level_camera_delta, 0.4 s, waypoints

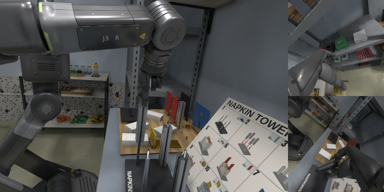R 13 149 434, 2 100 1, -9 -1 100, 21, tips 14 29 124, 23 65 125, 6 65 126, -10 42 56, -22 41 51. L -326 -1 1277, 0 100 0, -89 0 -46, 96, tips 15 12 123, 21 -106 124, 4 -106 125, -13 -107 122, -28 -104 102. Base. Camera 399, 3 30 95, 100 -9 0

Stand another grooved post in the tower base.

R500562500500500500485t501514496i499493498m499493497r500500500l500500500 L500500500 B500500500
